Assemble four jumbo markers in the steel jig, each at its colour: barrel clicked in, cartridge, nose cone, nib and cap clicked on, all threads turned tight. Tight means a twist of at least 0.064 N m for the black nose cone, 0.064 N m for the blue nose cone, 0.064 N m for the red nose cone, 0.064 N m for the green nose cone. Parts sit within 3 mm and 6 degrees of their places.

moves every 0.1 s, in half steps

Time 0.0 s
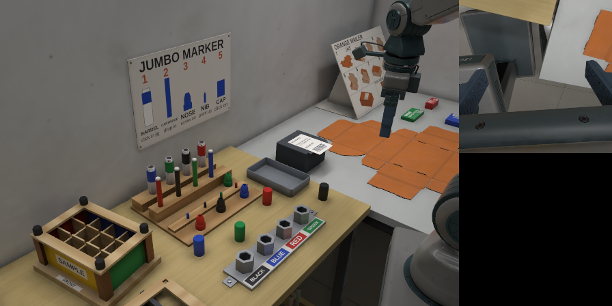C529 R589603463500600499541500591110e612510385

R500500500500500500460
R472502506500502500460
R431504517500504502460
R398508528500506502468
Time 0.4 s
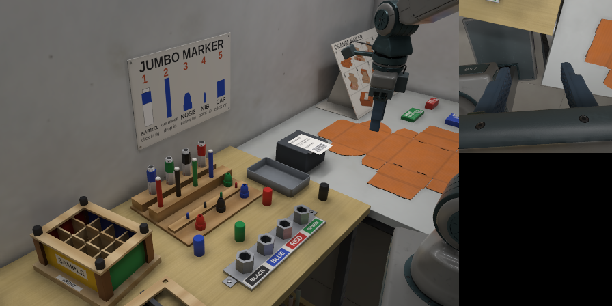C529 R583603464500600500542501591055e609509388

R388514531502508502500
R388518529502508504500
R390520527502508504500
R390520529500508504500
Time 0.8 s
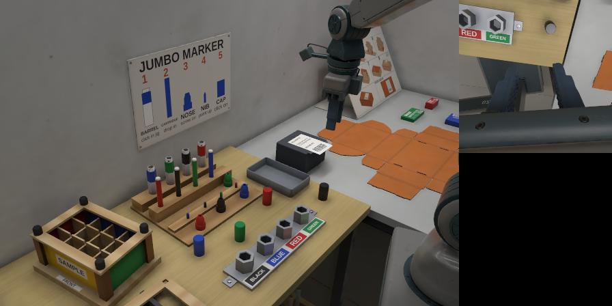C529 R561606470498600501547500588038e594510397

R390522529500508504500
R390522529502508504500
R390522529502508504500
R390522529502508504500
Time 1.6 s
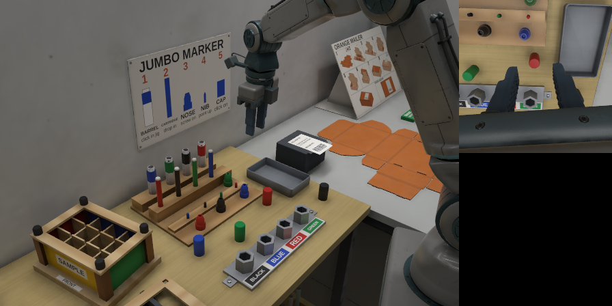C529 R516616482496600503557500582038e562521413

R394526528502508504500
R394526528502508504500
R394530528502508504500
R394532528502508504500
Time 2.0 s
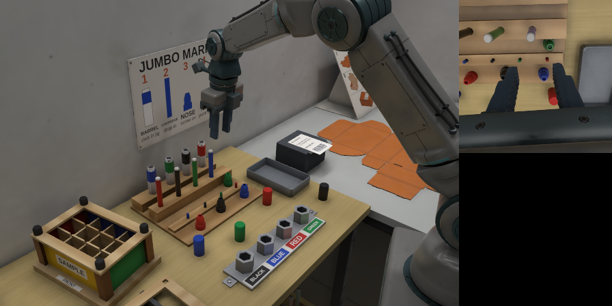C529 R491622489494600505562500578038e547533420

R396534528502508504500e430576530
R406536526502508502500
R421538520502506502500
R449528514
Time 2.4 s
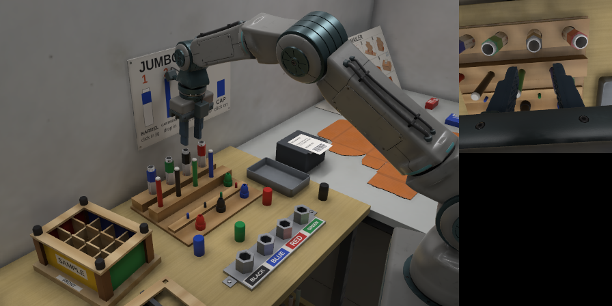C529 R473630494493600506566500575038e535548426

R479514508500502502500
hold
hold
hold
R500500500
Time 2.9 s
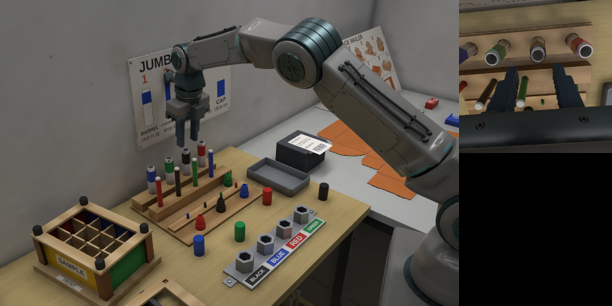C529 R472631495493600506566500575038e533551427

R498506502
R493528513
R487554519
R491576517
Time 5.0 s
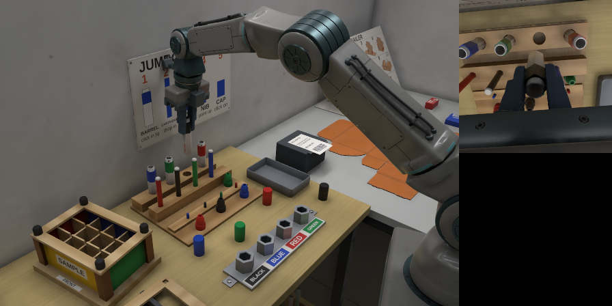C529 R473619492492600506566500575020e535547426

R541446412e538416423
R546470402
R548486398
R548496398500500498500
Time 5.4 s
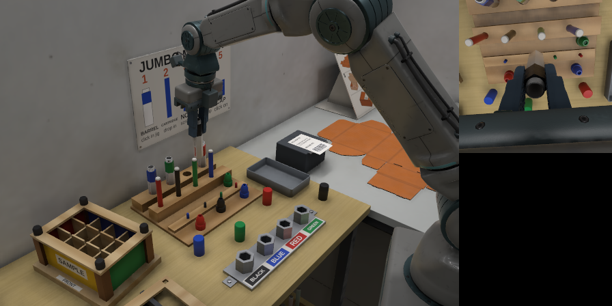C529 R482614472492599506566500575020e544531411

R548506396
R546512396
R548518398
R548522400
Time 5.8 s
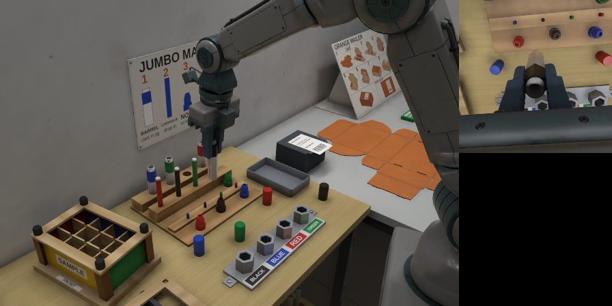C529 R492617451493600507566500575020e556521398

R546528398
R546532400
R546536402
R545542404
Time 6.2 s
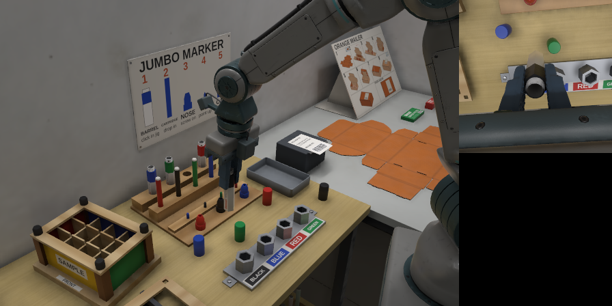C529 R500622433493600507566500575020e566515391

R543548406
R536554419
R527556438
R517544463
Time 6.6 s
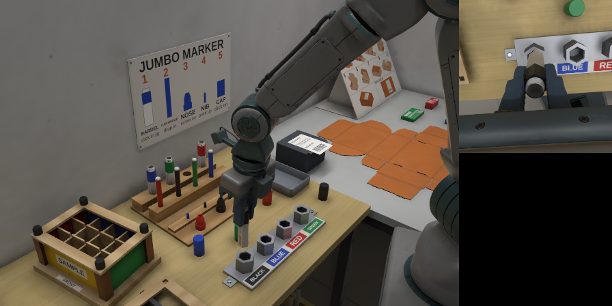C529 R508634415493600507566500575020e570514387

hold
hold
R500498500
R500500500
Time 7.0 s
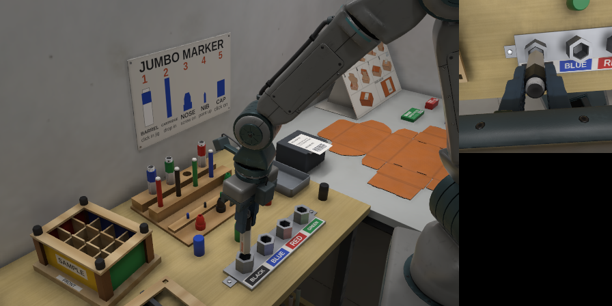C529 R508636414493600506566500575020e569514387

R500512500
R500528502
R500540500
R500542500
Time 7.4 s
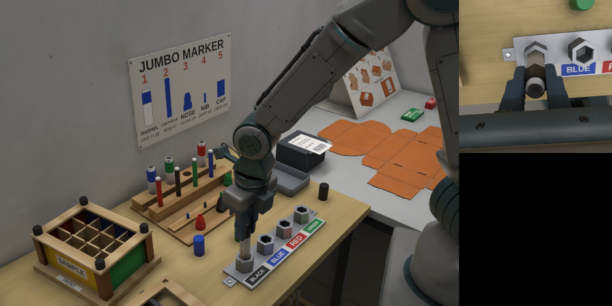C529 R508640414493600506566500575020e565516387

R502542500
R500544500
R500538500
R500528500498500500500
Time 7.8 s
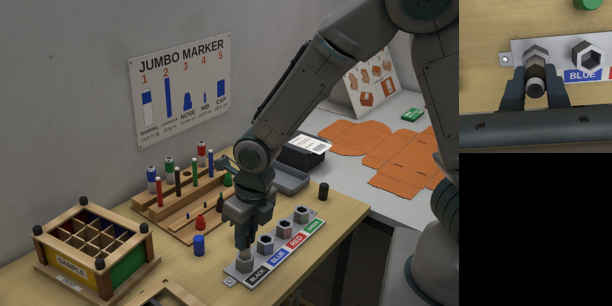C529 R508647414493600506566500575020e559518387

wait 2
R500514500
R500506500
R500498500
R500496500
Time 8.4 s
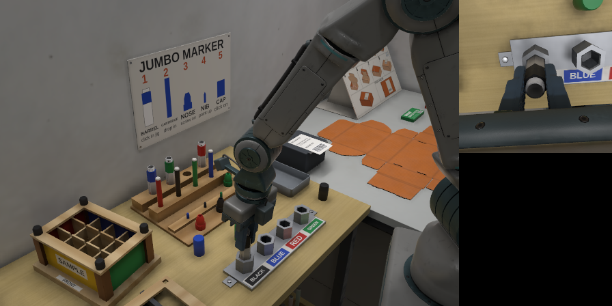C529 R508647414492600506566500575020e560518388

R500496500500500500500
hold
hold
R500496500500500500516
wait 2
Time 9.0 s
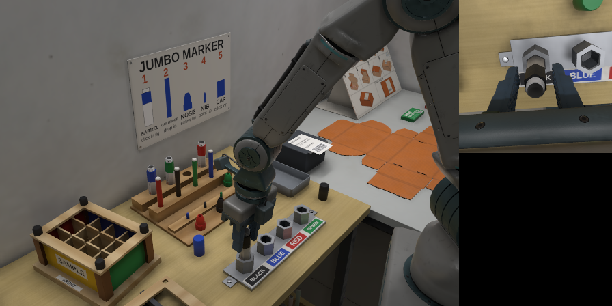C529 R508647414492600506566500575036e560518388

hold
R500494500
R500464500
R498430502
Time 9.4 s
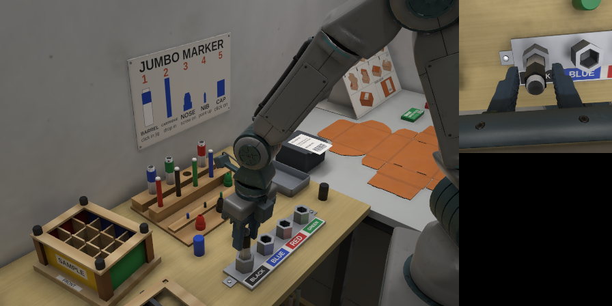C529 R508644414493600506566500575036e562517387

R491410511
R478414526
R450440552
R430472574
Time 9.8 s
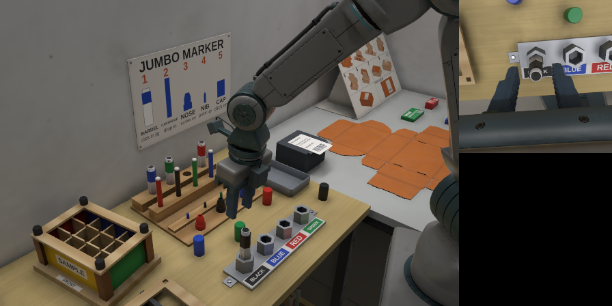C529 R503627419492600506566501575036e570514388

R418494585e419534516
R416500585
R418502585
R419506587
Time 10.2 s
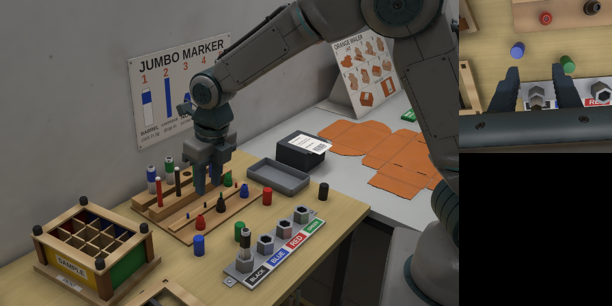C529 R489626435493600506566500575036e553522393

R419508587
R418508585
R418512583
R418514585
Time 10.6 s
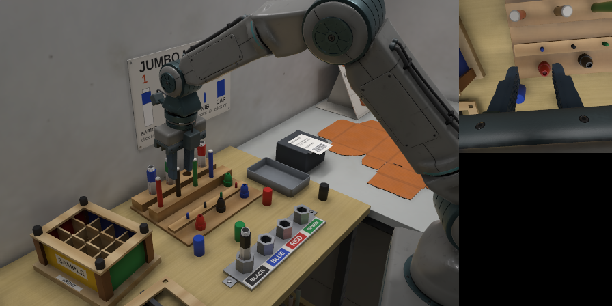C529 R470628454493600506566500575036e538534403

R418518585
R420520583
R431528572
R444532557
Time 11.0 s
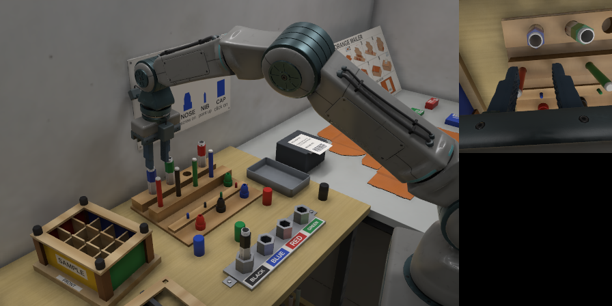C529 R456632469493600506566500575036e526552416

R468522531
hold
R498498500
hold
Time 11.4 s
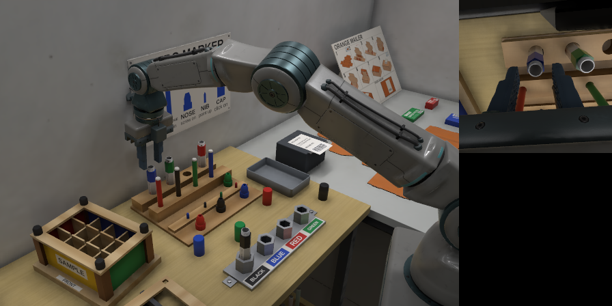C529 R450636475493600506566500575036e524559420

hold
R500520500502500500500
R500538500
R500554500
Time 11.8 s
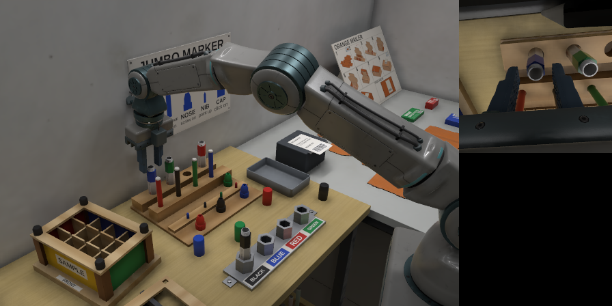C529 R450638475493600507566500575036e523560420

R498550502
R500534502
R500516500
R500504500
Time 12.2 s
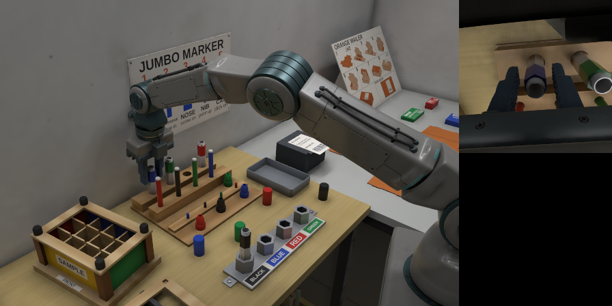C529 R450647475493600507566500575036e522563421

hold
R500500500500500500464
hold
hold
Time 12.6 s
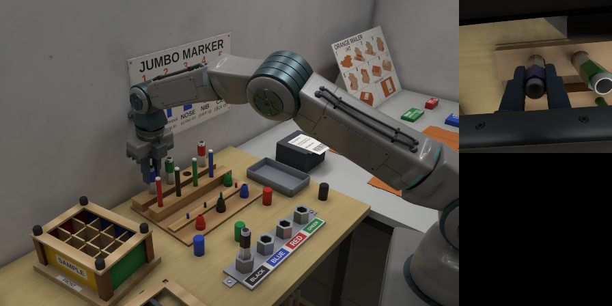C529 R450647475493600507566500575020e521563421

hold
R500478500
R500442500
R506408498
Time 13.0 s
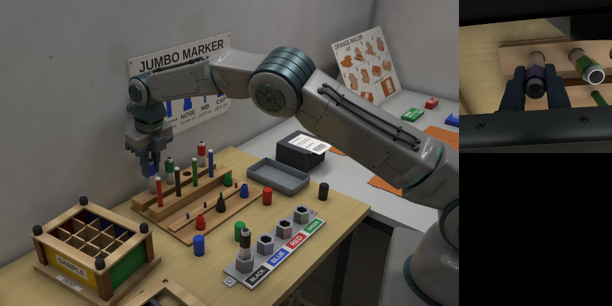C529 R450640475493599507566500575020e522561420

R513394493
R527394482e528440472
R546404468
R567426455
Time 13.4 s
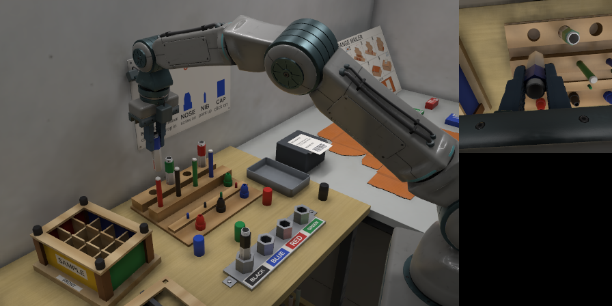C529 R455622472492599507566500575020e529549415

R584448445
R594474440
R595492436500500498500
R597508434
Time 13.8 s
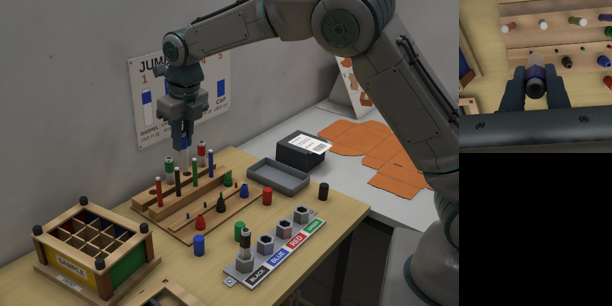C529 R473615460492599507566500575020e543530404

R597516436
R595524438
R593532438
R591538439
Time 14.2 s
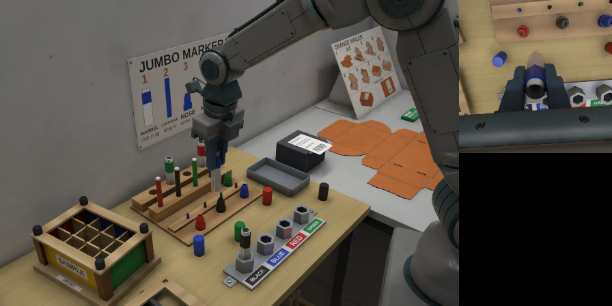C529 R495620445492599507566500575020e559519396

R591542439
R590546441
R586552443
R576554448
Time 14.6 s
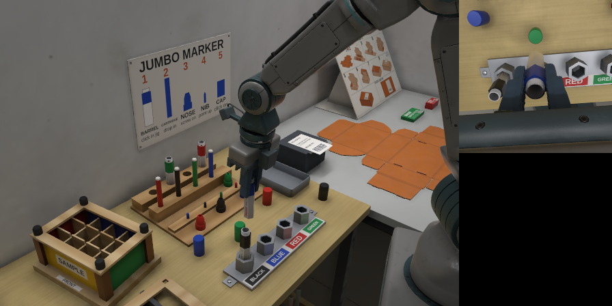C529 R513630433493599507566500575020e571514393

R565556457
R544546470
R521524486
hold
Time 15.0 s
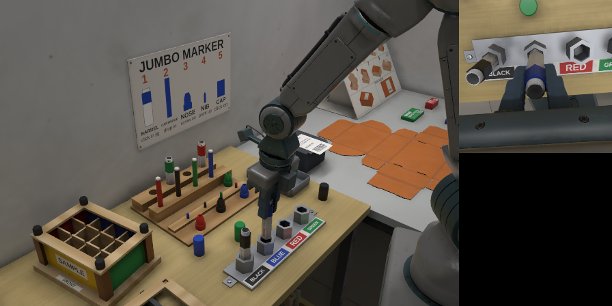C529 R520638428493600507566500575020e573513392

hold
hold
hold
R500512500
R500522500
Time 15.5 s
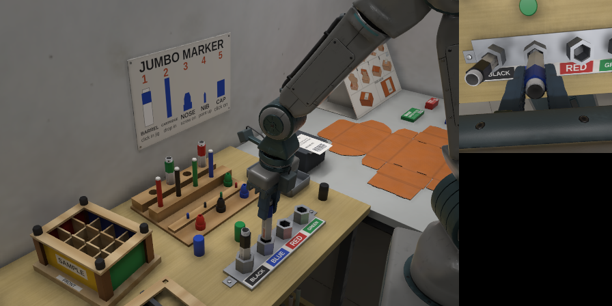C529 R520639428493600507566500575020e572513392

R500532500
R500536500498500502500
R500544500
R500544500500500500500
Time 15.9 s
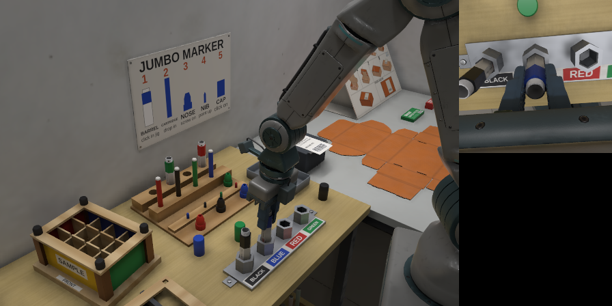C529 R520646428492599506567501575020e567516394

R500532500
hold
hold
R502506500
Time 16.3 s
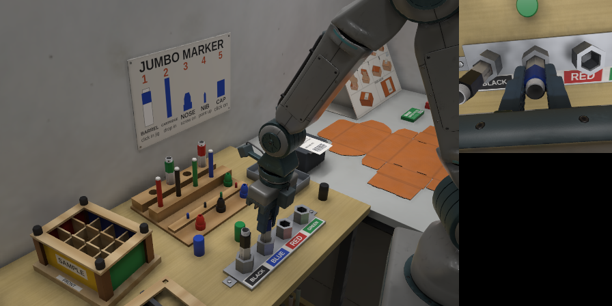C529 R520647428492599507567500575020e564516394

R502498500
hold
hold
R502496500500500498516
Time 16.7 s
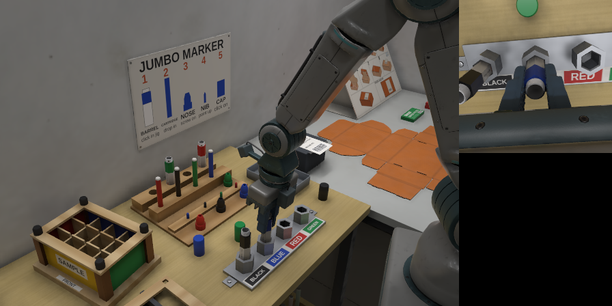C529 R520647428492599507567500575025e565516394

hold
hold
hold
R500496500
R500464500
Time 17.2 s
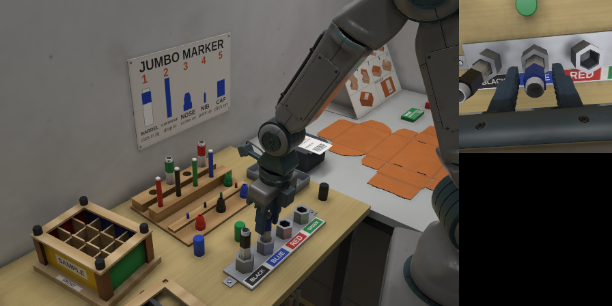C529 R520647428493600507567500575036e565516394

R498430502
R493408513
R484410531
R471432560
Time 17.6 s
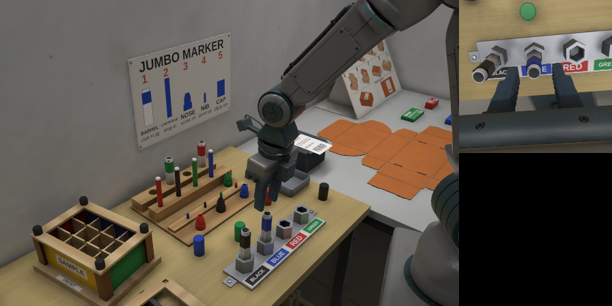C529 R519633429493600507567500575036e577512392

R458458584
R451482596
R450494600e424528528
R450502600
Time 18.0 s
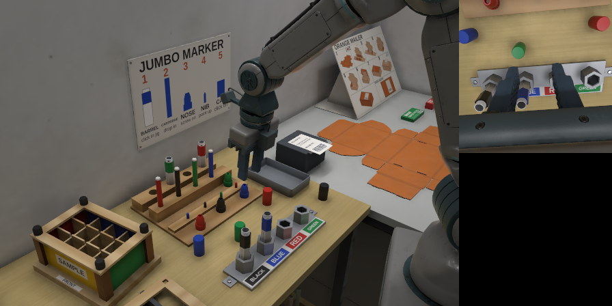C529 R511625446493600506567500575036e567516397

R448506600
R450508600
R452510600
R450514600
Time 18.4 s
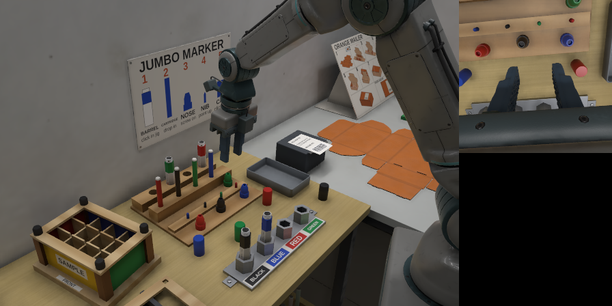C529 R500626469493600506567500575036e553524407

R450516598
R450518598
R452518598
R452522598
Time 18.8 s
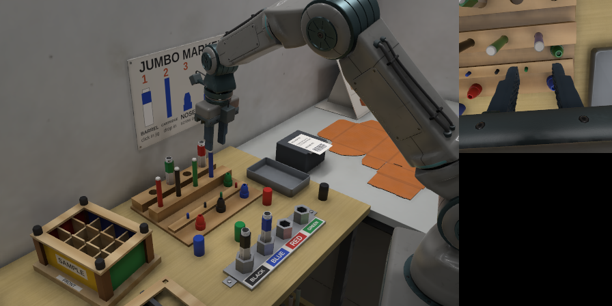C529 R489629490493600506566500575036e542537421

R451524596
R457528586
R465526569
R481516540
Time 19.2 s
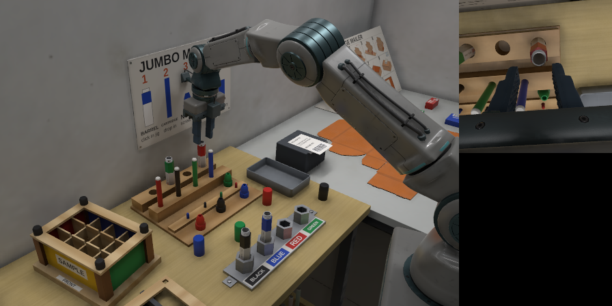C529 R481635507493600506567500575036e535554435

hold
R498498500
hold
R500504500
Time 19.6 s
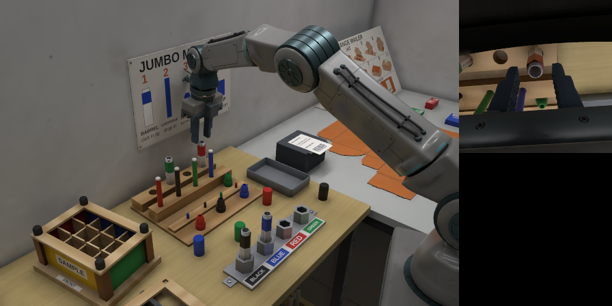C529 R480636509493600506566500575036e535556437

R500520500
R500540498
R500552498
R500550500
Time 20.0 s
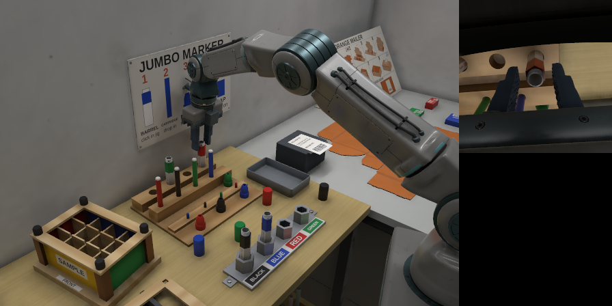C529 R480642509493600506566500575036e534558437

R500534500
R500518500
hold
hold
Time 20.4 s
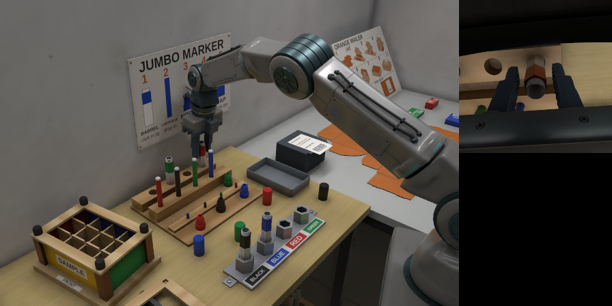C529 R480647509493600507566500575036e533560438

R500500500500500500464
hold
hold
hold
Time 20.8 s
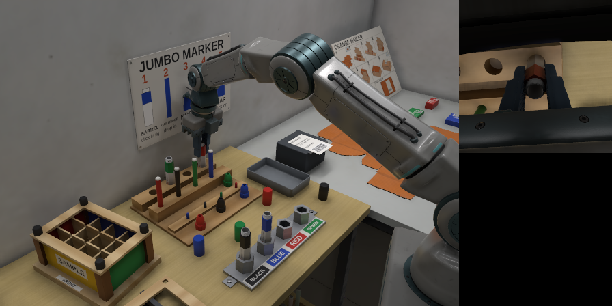C529 R480647509493600506566500575020e533560438

R502492500
R502460500
R502424500
R505396492
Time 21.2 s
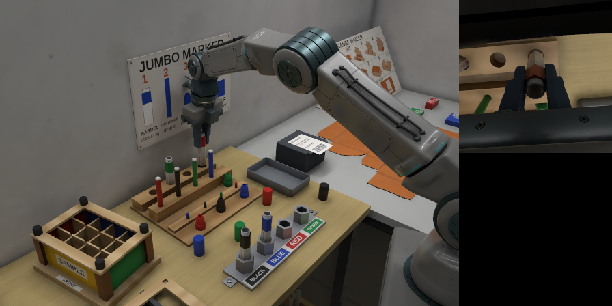C529 R480637509493600507567500575020e535557437

R513388483
R529396464e526430454
R544412444
R556436425
